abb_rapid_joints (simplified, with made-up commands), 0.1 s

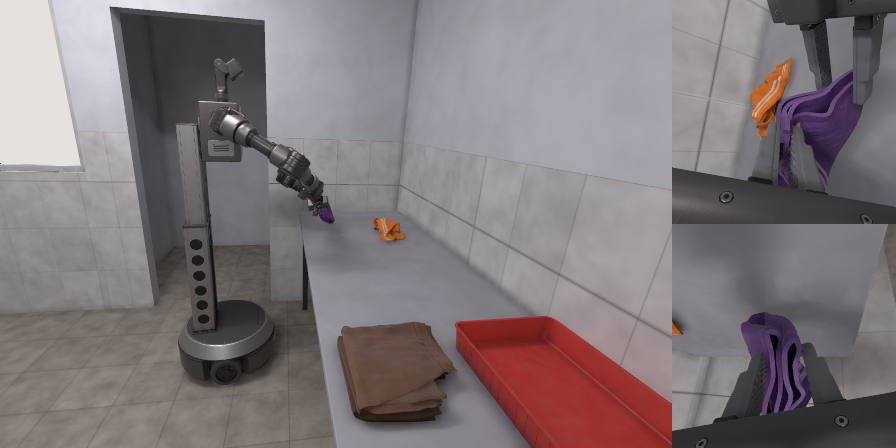R joints 62 34 -103 90 -14 -9 47, 555 -80 151, 33 65 -68, -94 23 -24, 35. L joints 57 18 -114 99 36 -57 -17, 558 -15 213, 80 -40 -44, -47 5 -88, 9. Torso joints 935. Base. Camera 186 -1798 638, 25 92 -30, 97 -24 4
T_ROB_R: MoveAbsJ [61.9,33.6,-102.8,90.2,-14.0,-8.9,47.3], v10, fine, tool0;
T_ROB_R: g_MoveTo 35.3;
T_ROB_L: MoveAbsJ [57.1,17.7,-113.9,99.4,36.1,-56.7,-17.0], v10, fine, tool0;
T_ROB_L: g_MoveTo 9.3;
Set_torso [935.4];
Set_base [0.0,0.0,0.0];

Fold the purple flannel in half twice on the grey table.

T_ROB_R: MoveAbsJ [61.9,33.6,-102.8,90.1,-14.0,-8.9,47.3], v10, fine, tool0;
T_ROB_R: g_MoveTo 32.9;
T_ROB_L: MoveAbsJ [57.1,17.6,-114.1,99.3,36.7,-56.6,-17.3], v10, fine, tool0;
T_ROB_L: g_MoveTo 4.7;
Set_base [0.1,0.0,0.0];
